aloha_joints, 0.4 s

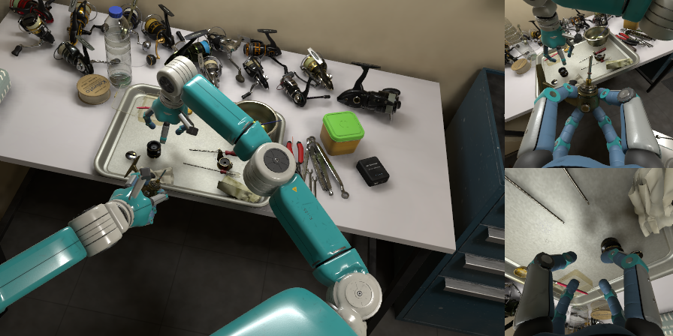R joints 119 31 -72 24 88 -94 -31, 722 -204 67, 21 0 -98, 63 77 14, 50, tips 0 -32 123, 31 0 123, 0 31 123, -31 0 123. L joints 133 61 -81 115 -90 39 -17, 491 -30 173, 43 -72 -54, -57 -69 46, 28, tips 0 23 123, 26 0 123, 0 -19 121, -16 0 121. Torso joints 128. Camera -105 295 1097, 45 -46 -77, -58 -80 13
[2.319, 1.056, -1.414, 2.006, -1.568, 0.677, -0.303, 0.22, 0.000, 0.023, 0.123, 0.026, 0.000, 0.123, 0.000, -0.019, 0.121, -0.016, 0.000, 0.121, 2.085, 0.537, -1.253, 0.416, 1.540, -1.645, -0.542, 0.39, 0.000, -0.032, 0.123, 0.031, 0.000, 0.123, 0.000, 0.031, 0.123, -0.031, 0.000, 0.123, 0.128]

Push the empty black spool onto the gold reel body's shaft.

[2.315, 1.053, -1.415, 1.998, -1.564, 0.676, -0.312, 0.10, 0.001, 0.003, 0.113, -0.002, 0.001, 0.108, 0.006, -0.003, 0.113, -0.006, 0.001, 0.117, 2.057, 0.404, -1.247, 0.194, 1.527, -1.616, -0.692, 0.42, 0.000, -0.033, 0.123, 0.034, 0.000, 0.123, 0.000, 0.033, 0.123, -0.033, 0.000, 0.123, 0.127]
